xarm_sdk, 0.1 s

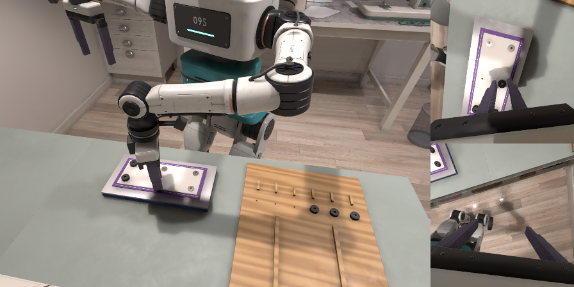R 299 -329 230, 0 0 -100, 0 -100 0, 128. L 490 94 47, 0 0 -100, 69 72 0, 29. Base. Camera 766 479 587, -61 -42 -67, -57 82 0
right.set_servo_cartesian([299.3, -329.4, 229.8, -179.9, 0.0, -0.1])
right.set_gripper_position(850)
left.set_servo_cartesian([489.6, 94.3, 46.8, -179.8, -0.1, 136.3])
left.set_gripper_position(193)
base.move(0.0, 0.0, 0.0)

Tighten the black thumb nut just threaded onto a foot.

right.set_servo_cartesian([299.4, -329.5, 229.6, -180.0, 0.0, -0.1])
left.set_servo_cartesian([489.9, 94.5, 46.7, -179.8, -0.1, 161.4])
base.move(-0.2, 0.0, 0.0)
